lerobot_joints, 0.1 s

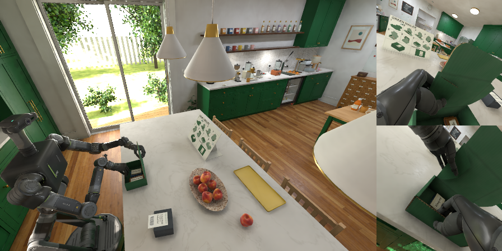R joints 35 7 -55 111 -4 -99 54, 444 17 52, 14 0 -99, 99 1 14, 1, tips 15 37 124, 21 54 125, 4 53 126, -13 53 122, -28 54 109. L joints 39 24 -30 88 63 -42 45, 594 50 151, 9 -88 -46, -99 -5 -10, 7, tips 15 -30 124, 23 -52 126, 3 -52 125, -12 -53 120, -27 -53 109. Torso joints 381. Base. Camera 613 -997 1042, 30 80 -53, 93 -36 -1
{"right_j1.pos": 35.4, "right_j2.pos": 6.8, "right_j3.pos": -54.8, "right_j4.pos": 110.5, "right_j5.pos": -4.1, "right_j6.pos": -99.0, "right_j7.pos": 53.8, "right_grip.pos": 1, "right_thumb_x.pos": 14.7, "right_thumb_y.pos": 37.4, "right_thumb_z.pos": 124.3, "right_index_x.pos": 21.5, "right_index_y.pos": 53.8, "right_index_z.pos": 124.8, "right_middle_x.pos": 3.6, "right_middle_y.pos": 53.2, "right_middle_z.pos": 125.8, "right_ring_x.pos": -12.9, "right_ring_y.pos": 53.3, "right_ring_z.pos": 122.4, "right_little_x.pos": -28.0, "right_little_y.pos": 54.2, "right_little_z.pos": 109.4, "left_j1.pos": 39.1, "left_j2.pos": 24.5, "left_j3.pos": -30.3, "left_j4.pos": 88.5, "left_j5.pos": 63.5, "left_j6.pos": -42.3, "left_j7.pos": 44.8, "left_grip.pos": 7, "left_thumb_x.pos": 14.8, "left_thumb_y.pos": -29.8, "left_thumb_z.pos": 124.1, "left_index_x.pos": 22.9, "left_index_y.pos": -51.8, "left_index_z.pos": 125.8, "left_middle_x.pos": 3.4, "left_middle_y.pos": -51.9, "left_middle_z.pos": 125.3, "left_ring_x.pos": -12.5, "left_ring_y.pos": -53.0, "left_ring_z.pos": 120.2, "left_little_x.pos": -27.3, "left_little_y.pos": -52.7, "left_little_z.pos": 109.2, "t1.pos": 380.5, "forward.pos": 0.0, "left.pos": 0.0, "turn_left.pos": 0.0}

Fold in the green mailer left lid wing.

{"right_j1.pos": 35.3, "right_j2.pos": 6.7, "right_j3.pos": -54.8, "right_j4.pos": 110.5, "right_j5.pos": -4.3, "right_j6.pos": -99.0, "right_j7.pos": 53.9, "right_grip.pos": 5, "right_thumb_x.pos": 14.6, "right_thumb_y.pos": 36.1, "right_thumb_z.pos": 124.2, "right_index_x.pos": 21.5, "right_index_y.pos": 55.1, "right_index_z.pos": 124.7, "right_middle_x.pos": 3.6, "right_middle_y.pos": 56.2, "right_middle_z.pos": 125.8, "right_ring_x.pos": -12.9, "right_ring_y.pos": 56.3, "right_ring_z.pos": 122.4, "right_little_x.pos": -28.0, "right_little_y.pos": 57.2, "right_little_z.pos": 109.4, "left_j1.pos": 39.0, "left_j2.pos": 24.4, "left_j3.pos": -30.3, "left_j4.pos": 88.5, "left_j5.pos": 63.2, "left_j6.pos": -42.3, "left_j7.pos": 45.0, "left_grip.pos": 11, "left_thumb_x.pos": 14.9, "left_thumb_y.pos": -28.6, "left_thumb_z.pos": 124.1, "left_index_x.pos": 22.7, "left_index_y.pos": -53.2, "left_index_z.pos": 125.6, "left_middle_x.pos": 3.4, "left_middle_y.pos": -54.9, "left_middle_z.pos": 125.3, "left_ring_x.pos": -12.5, "left_ring_y.pos": -55.3, "left_ring_z.pos": 120.3, "left_little_x.pos": -27.3, "left_little_y.pos": -55.7, "left_little_z.pos": 109.2, "t1.pos": 380.5, "forward.pos": 0.1, "left.pos": 0.0, "turn_left.pos": 0.0}
